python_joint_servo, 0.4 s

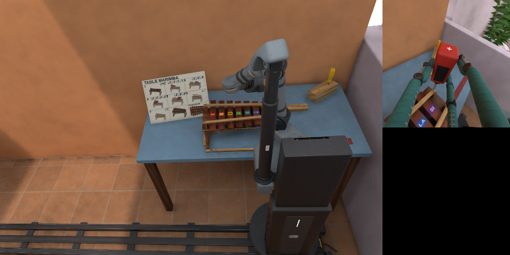R joints -31 -34 0 133 -93 123 -139, 428 52 391, 47 -81 -35, -28 -51 81, 59. Torso joints 745. Base. Camera -740 295 1329, 67 15 -73, 6 -99 -15
arm.servo_j([-0.546, -0.602, 0.009, 2.323, -1.620, 2.140, -2.423])
arm.gripper.move(0.059)
torso.move(0.745)
base.move(0.000, 0.000, 0.000)

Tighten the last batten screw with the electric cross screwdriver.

arm.servo_j([-0.544, -0.612, 0.026, 2.341, -1.594, 2.112, -2.375])
arm.gripper.move(0.051)
